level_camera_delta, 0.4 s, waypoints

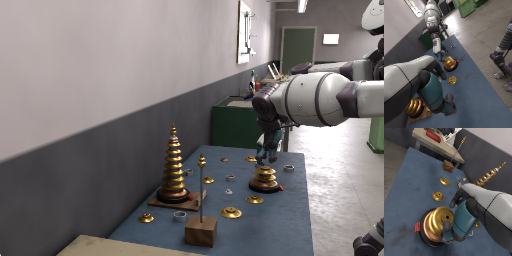R 337 492 1525, -2 100 -3, -71 -3 -70, 29, tips 24 24 133, 24 93 135, 9 54 92. L 279 360 1190, 1 100 3, -17 3 -99, 30, tips 24 -23 134, 24 -93 136, 9 -55 93. Base. Camera 603, 0 21 98, 100 -1 0

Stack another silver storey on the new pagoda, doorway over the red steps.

R542481561500486500499t500500500i500499500m500500501 L500500500500500500501t499500500i500499500m500500500 B500500500
